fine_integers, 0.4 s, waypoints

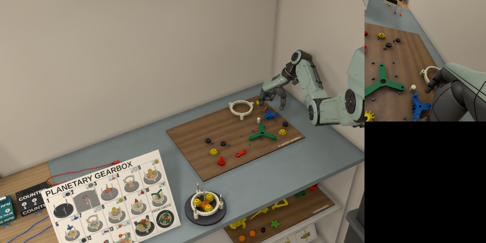R 722 -65 83, -14 0 -99, 59 80 -9, 43, tips 19 14 149, 20 99 150, 8 53 89, -13 49 79. Base. Camera -620 694 1271, 75 -18 -64, -30 -95 -8
72217,-6504,8314,-9422,-28530,695,4299,1949,1365,14857,1963,9862,14996,806,5285,8931,-1330,4865,7946,0,0,0

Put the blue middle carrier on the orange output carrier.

72692,-6897,3647,-9488,-28613,756,4332,1904,1314,14857,1965,9882,14997,802,5287,8884,-1329,4881,7915,7,0,-4
